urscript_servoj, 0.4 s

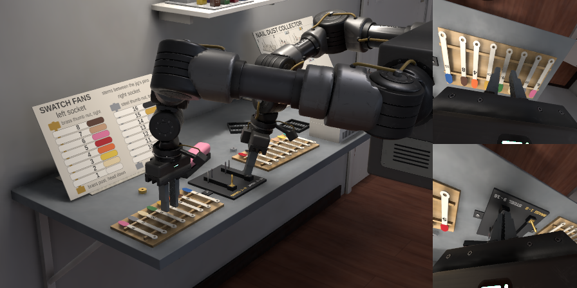R joints 90 9 -107 93 -63 -12 137, 545 -25 39, 21 15 -97, -59 81 0, 3. L joints 100 28 -123 87 -62 10 146, 574 272 49, 0 0 -100, 4 100 0, 21. Torso joints 689. Base. Camera -303 1290 743, 55 -75 -37, -81 -59 0
servoj([1.5709, 0.1507, -1.8682, 1.6216, -1.0970, -0.2104, 2.3934]) # right
rq_move(247) # right
servoj([1.7391, 0.4877, -2.1459, 1.5113, -1.0852, 0.1793, 2.5554]) # left
rq_move(207) # left
set_torso([0.689])
set_base([0.000, 0.000, 0.0000])

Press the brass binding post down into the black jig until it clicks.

servoj([1.5457, 0.1461, -1.8784, 1.5964, -1.0804, -0.2231, 2.3707]) # right
servoj([1.7363, 0.4834, -2.1476, 1.4994, -1.0844, 0.1849, 2.5492]) # left
set_base([0.000, 0.000, 0.0002])
